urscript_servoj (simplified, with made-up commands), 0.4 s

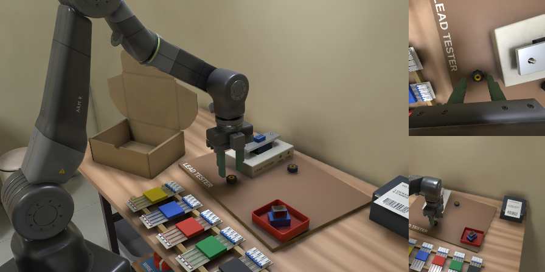R joints 22 31 92 0 57 -82, 458 -229 54, 0 0 -100, 87 -49 0, 41. Torso joints 343. Camera -302 -662 573, 75 50 -43, 54 -84 -5
servoj([0.3777, 0.5441, 1.6092, -0.0037, 0.9883, -1.4391])
rq_move(160)
set_torso([0.343])

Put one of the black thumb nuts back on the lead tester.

servoj([0.3789, 0.5561, 1.6092, 0.0000, 0.9769, -1.4397])
